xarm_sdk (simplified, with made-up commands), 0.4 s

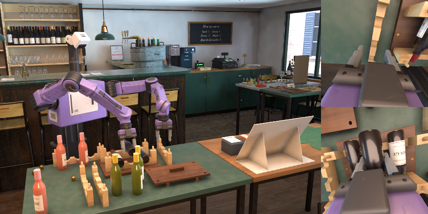R 506 44 902, 34 -15 -93, -41 -91 0, 54. L 541 287 915, 0 0 -100, -53 -85 0, 64. Base. Camera 1741 -942 1507, -69 69 -22, 71 70 -2
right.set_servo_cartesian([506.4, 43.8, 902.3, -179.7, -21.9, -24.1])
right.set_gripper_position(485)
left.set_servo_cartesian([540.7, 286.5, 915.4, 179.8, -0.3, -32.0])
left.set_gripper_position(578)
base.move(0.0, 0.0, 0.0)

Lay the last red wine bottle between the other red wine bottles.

right.set_servo_cartesian([507.6, 43.0, 866.9, -179.7, -21.9, -24.1])
right.set_gripper_position(394)
left.set_servo_cartesian([540.0, 287.7, 856.5, 180.1, 0.0, -32.1])
